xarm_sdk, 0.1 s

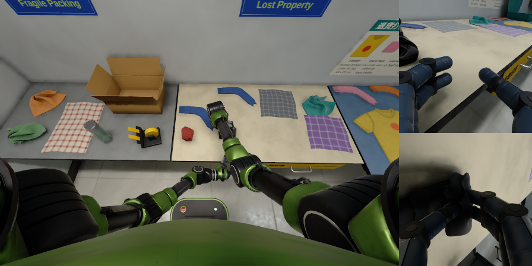R 574 -189 859, 2 -71 -70, 2 -70 71, 3, tips 0 -12 146, 12 9 148, -12 9 148. L 384 -207 849, 65 -75 -9, -75 -66 0, 32, tips 0 25 145, 12 -24 146, -12 -24 147. Base. Head 0 62. Camera 98 0 1712, 47 0 -88, 0 -100 0
right.set_servo_cartesian([573.9, -188.9, 858.9, 134.7, 0.1, 1.4])
right.set_gripper_position(23)
right.move_thumb(0.0, -11.6, 146.1)
right.move_index(11.5, 8.6, 147.9)
right.move_middle(-11.5, 9.2, 148.5)
left.set_servo_cartesian([384.1, -207.5, 848.9, -179.6, -85.1, -49.3])
left.set_gripper_position(215)
left.move_thumb(0.0, 25.2, 145.2)
left.move_index(11.5, -24.0, 146.5)
left.move_middle(-11.5, -23.7, 146.6)
base.move(0.0, 0.0, 0.0)
head.move(0.0, 62.1)

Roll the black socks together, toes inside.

right.set_servo_cartesian([573.3, -180.5, 851.8, 129.7, -0.1, 3.9])
right.set_gripper_position(0)
right.move_thumb(0.0, -2.1, 142.4)
right.move_index(11.5, 0.3, 144.7)
right.move_middle(-11.5, 0.0, 144.7)
left.set_servo_cartesian([384.2, -207.5, 848.8, -179.7, -85.1, -49.2])
left.set_gripper_position(217)
left.move_thumb(0.0, 25.5, 145.2)
left.move_index(11.5, -24.4, 146.7)
left.move_middle(-11.5, -24.3, 146.5)
base.move(-0.2, 0.0, 0.0)
head.move(0.2, 62.1)
